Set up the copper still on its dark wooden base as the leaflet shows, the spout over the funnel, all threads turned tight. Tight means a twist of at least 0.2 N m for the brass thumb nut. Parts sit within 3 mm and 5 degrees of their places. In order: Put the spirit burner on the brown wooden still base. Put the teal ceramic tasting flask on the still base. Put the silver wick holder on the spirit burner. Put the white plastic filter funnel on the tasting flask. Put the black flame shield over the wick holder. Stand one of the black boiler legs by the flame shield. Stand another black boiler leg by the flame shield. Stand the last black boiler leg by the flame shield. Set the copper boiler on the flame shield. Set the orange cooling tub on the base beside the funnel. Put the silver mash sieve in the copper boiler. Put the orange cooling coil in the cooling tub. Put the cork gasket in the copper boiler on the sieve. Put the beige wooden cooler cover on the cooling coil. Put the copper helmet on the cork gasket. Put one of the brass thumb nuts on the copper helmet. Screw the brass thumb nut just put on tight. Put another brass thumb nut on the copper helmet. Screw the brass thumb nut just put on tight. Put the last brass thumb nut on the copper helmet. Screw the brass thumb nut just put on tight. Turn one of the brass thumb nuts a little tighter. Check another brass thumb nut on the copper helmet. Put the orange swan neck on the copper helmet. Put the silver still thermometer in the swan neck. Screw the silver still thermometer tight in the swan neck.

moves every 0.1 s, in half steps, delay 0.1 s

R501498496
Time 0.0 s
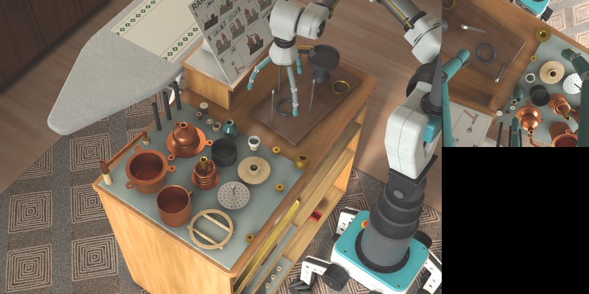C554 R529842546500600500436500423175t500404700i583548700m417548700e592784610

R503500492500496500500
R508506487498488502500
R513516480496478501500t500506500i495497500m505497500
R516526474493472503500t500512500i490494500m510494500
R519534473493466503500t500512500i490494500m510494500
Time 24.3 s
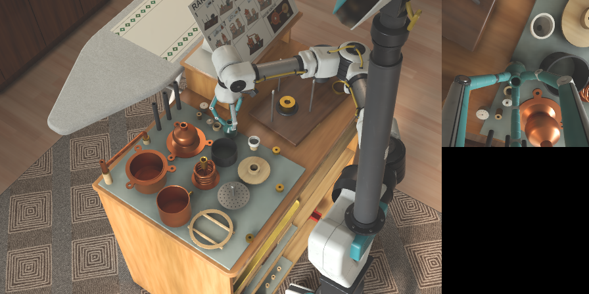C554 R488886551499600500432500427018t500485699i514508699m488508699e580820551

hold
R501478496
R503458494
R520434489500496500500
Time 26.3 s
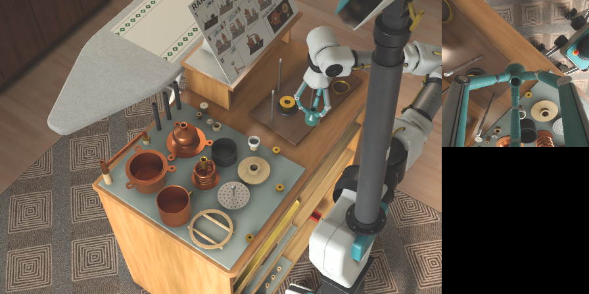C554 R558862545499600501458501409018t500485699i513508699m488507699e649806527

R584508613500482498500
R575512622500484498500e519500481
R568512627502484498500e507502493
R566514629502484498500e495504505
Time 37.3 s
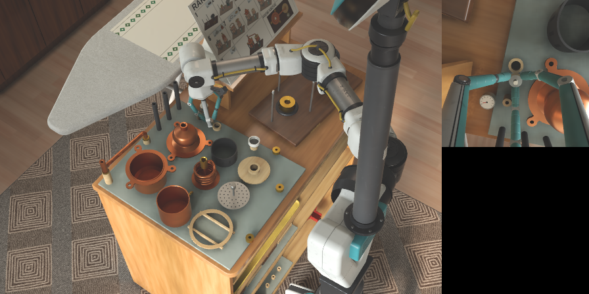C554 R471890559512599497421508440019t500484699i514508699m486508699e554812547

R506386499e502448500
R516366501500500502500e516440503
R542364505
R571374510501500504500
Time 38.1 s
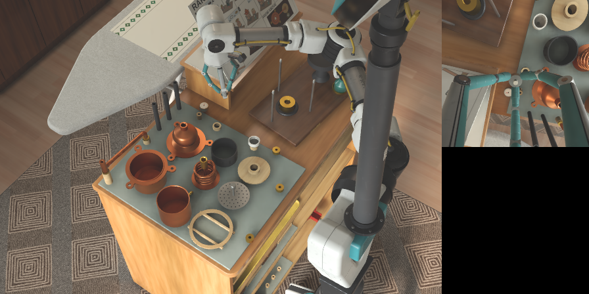C554 R490857563508600498420505440019t500484699i514508699m486508699e574799551

R644454524503500505500e640498501
R648468525503500507500e649506493
R650488525e651516485
R650504525501500506500e648524476
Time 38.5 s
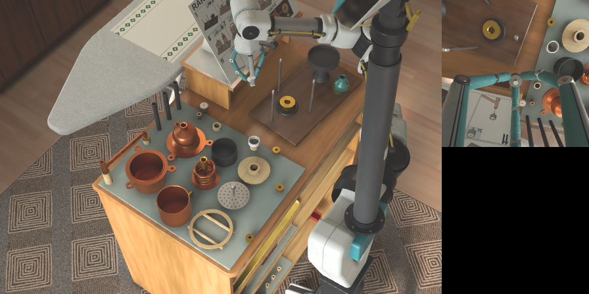C554 R512851568504600499420503440019t500484699i514508699m486508699e597799550

R644528524501500504500
R632550522501500504500
R603582515
R569608510502500502500
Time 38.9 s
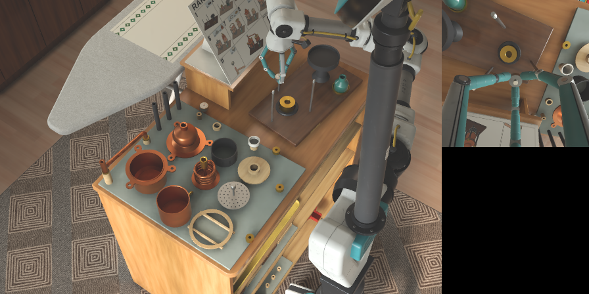C554 R533858572501600500420501440019t500484699i514508699m486508699e618804546

R538620504
R518614501
R507592497
R503568496
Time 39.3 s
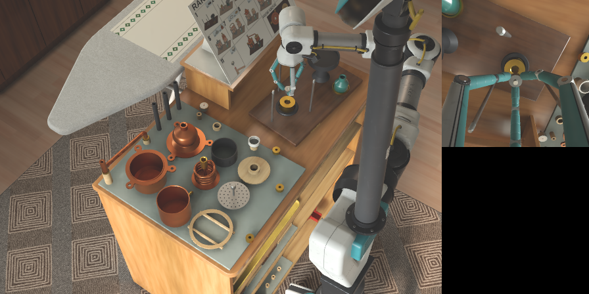C554 R538876573501600500420501440019t500484699i514508699m486508699e624808543

R503542496
hold
hold
hold
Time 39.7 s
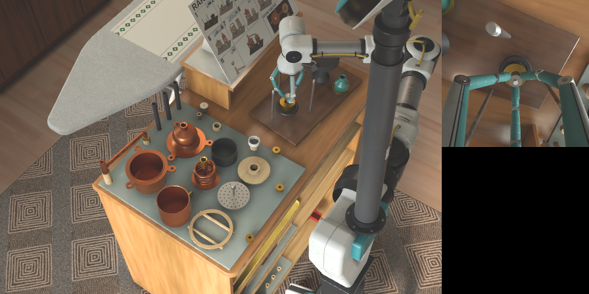C554 R538881573501600500420501440019t500484699i514508699m486508699e625809543

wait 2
R498500498498500502500
R498506500
R498510502
R500512502498500500500
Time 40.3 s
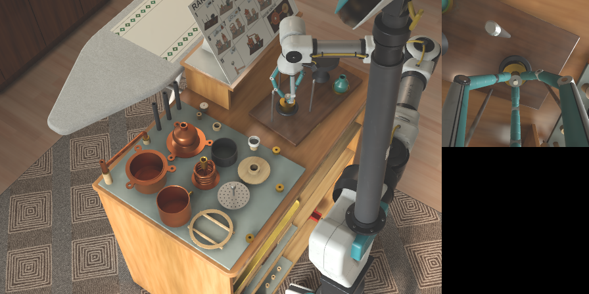C554 R538882573500600500420500440019t500484699i514508699m486508699e624810543

R500512500
R500514498
R499514496
R499512496
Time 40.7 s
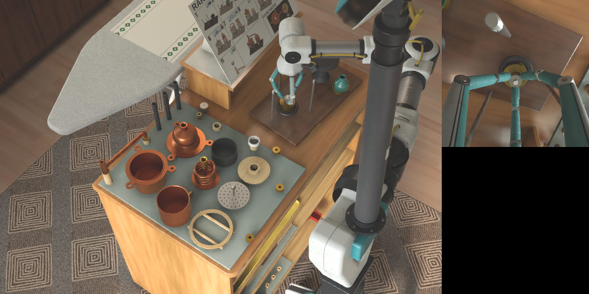C554 R538885574501600499420500440019t500484699i514508699m486508699e624810543

R501510496
hold
R500502498
hold
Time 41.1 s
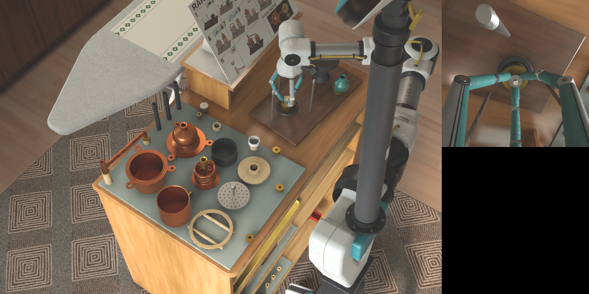C554 R538887574501600499420500440019t500485699i514508699m486508699e624810543

hold
Rt500506498i492496497m508495497
Rt500501500i499499500m501499500
Rt500499500i501500500m499500500
Rt500498500i501501500m499501500
Rt500498500i501501500m498501500
Rt500498500i502501500m498501500
Rt500495500i505503500m494504500
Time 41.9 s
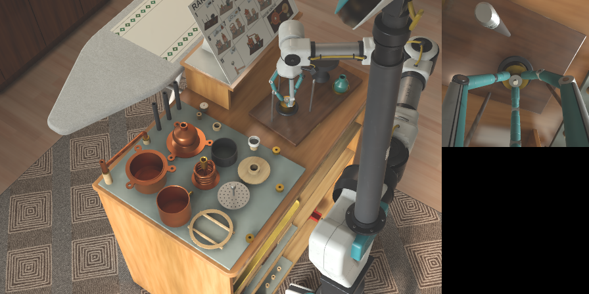C554 R538887574501600499420500440024t500482699i516509699m485509699e624810543

Rt500495500m493504500
Rt500495500m492504501
Rt500496501
R501490496t500498501m496502502
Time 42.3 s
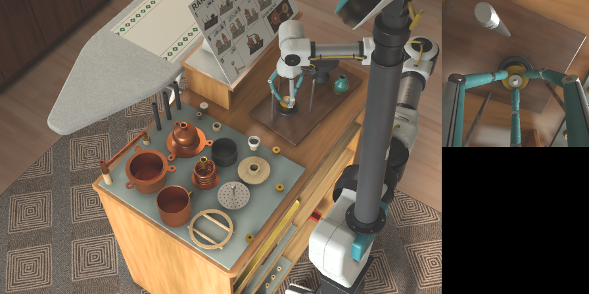C554 R538887574501600499420500440036t500476699i521512699m479512699e624810543

R500472498
R500446498t500501500
R500412498m502499500
R499384494t500496500i505503501m499501499
